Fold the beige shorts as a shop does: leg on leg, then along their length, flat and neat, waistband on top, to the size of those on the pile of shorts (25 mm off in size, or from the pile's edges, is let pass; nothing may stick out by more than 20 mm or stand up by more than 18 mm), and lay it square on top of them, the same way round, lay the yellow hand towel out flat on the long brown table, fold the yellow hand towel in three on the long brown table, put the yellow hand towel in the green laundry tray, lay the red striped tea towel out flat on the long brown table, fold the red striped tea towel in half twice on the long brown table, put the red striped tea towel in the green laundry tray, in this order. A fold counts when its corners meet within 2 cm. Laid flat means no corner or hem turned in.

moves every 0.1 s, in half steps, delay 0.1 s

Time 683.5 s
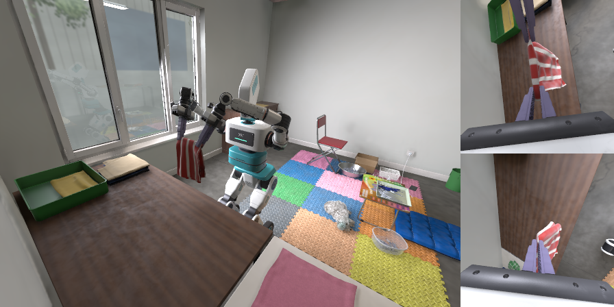C524 R436593498493585448554547570005e431564602 L464594476451585480554547570014e568562489

hold
hold
hold
hold
hold
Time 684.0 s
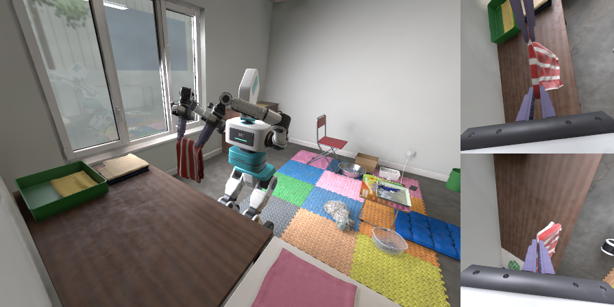C524 R436593498493585448554547570005e431564602 L464594476451585480554547570014e568562489

hold
hold
hold
hold
hold
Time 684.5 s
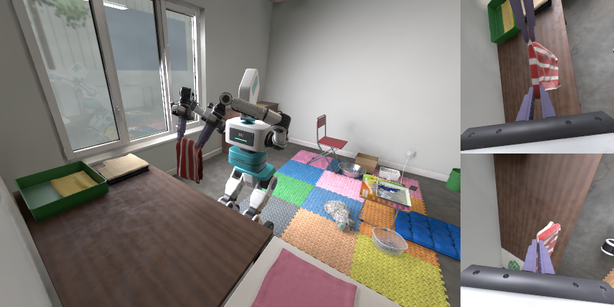C524 R436593498493585448554547570005e431564602 L464594476451585480554547570014e568562489

hold
hold
hold
hold
hold
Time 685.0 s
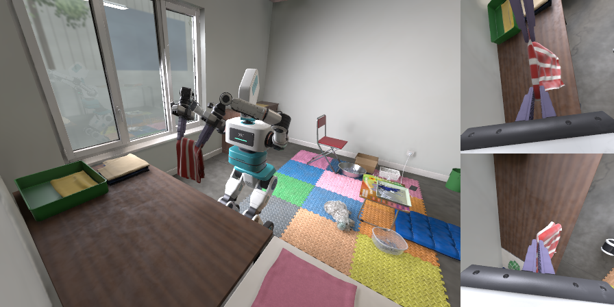C524 R436593498493585448554547570005e431564602 L464594476451585480554547570014e568562489

hold
hold
hold
hold
hold
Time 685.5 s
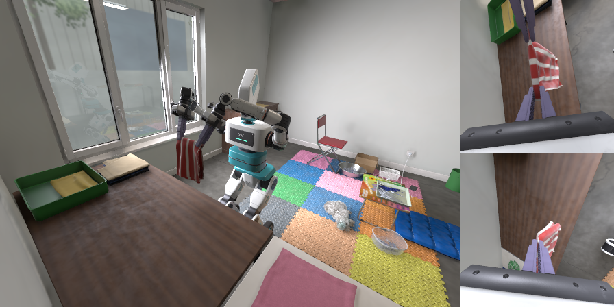C524 R436593498493585448554547570005e431564602 L464594476451585480554547570014e568562489

hold
hold
hold
hold
hold
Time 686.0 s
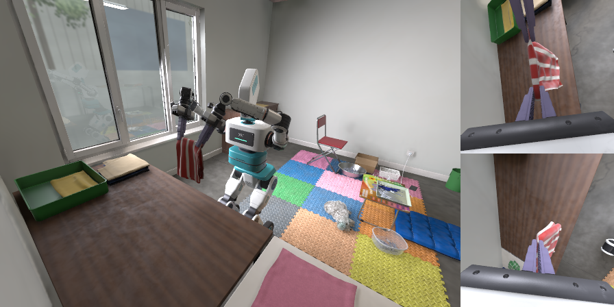C524 R436593498493585448554547570005e431564602 L464594476451585480554547570014e568562489

hold
R484512481494500504500 L485512477494500504500
R468524460488500508500 L469524458488500508500
R459532450485500511500e491514495 L462532449486500509500
R461528451485500511500 L462528449485498511500
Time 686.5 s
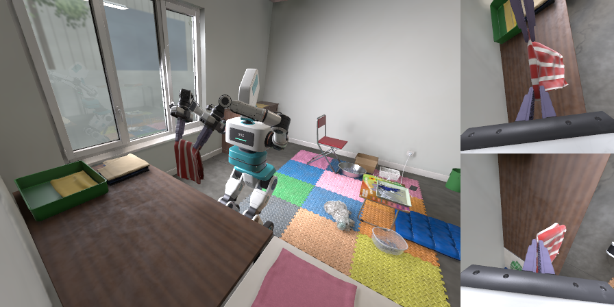C524 R433596493491583445552551568005e430566601 L461596471449583477552551568014e567564488

R462526453485500511500 L463526451484498513500
R462530453485500511500 L465530452484500513500
R465536457486500509500 L467536453487500510500
R468540460488502508500 L469540458490500509500
R468544462490502509500 L470542461488500508500
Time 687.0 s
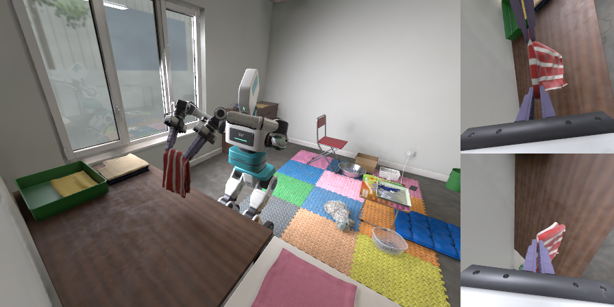C524 R422605479482573434546566560005e427572597 L450605457441573465546566560014e564571484

R468544460490500509500 L471546459488500508500e490520492
R468542460488500508500 L471544459491500507500
R472544466491500507500 L475542465491500507500
R489544489494500504500 L492544488
R506544511 L509546510
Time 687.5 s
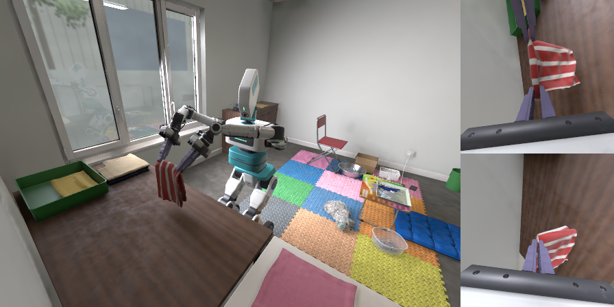C524 R415615470478566428542573554005e426577593 L443615448436566460542573554014e561576482

R517544524e489504524 L517544522
R520544527e491500524 L520544525
R526540538 L529540535
R534536550 L538534547503500499500
R541532554503500499500 L542532553
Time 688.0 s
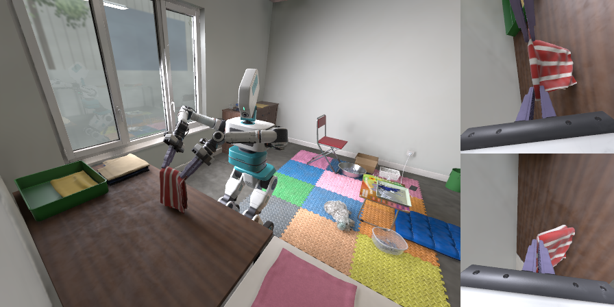C524 R419627476477565427541574553005e423579599 L448627454436565459541574553014e566577480

R541532554 L542532553
R535536548503500499500 L538534547503500497500e520494499
R529538541503500497500 L532538540
R526540538e495504518 L529540535
R527540536503500499500 L529538535
